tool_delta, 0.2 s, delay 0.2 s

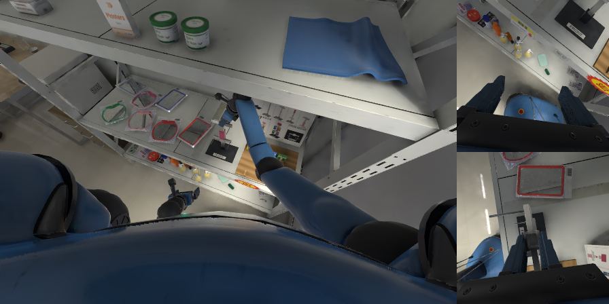R -31 642 535, -39 91 15, 36 0 93, 24. L -202 761 190, 2 85 53, 99 -8 9, 94. Base. Camera 1708, 0 88 48, 100 0 0

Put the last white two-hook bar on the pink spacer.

R481500539500500500476 L500500500 B500500500
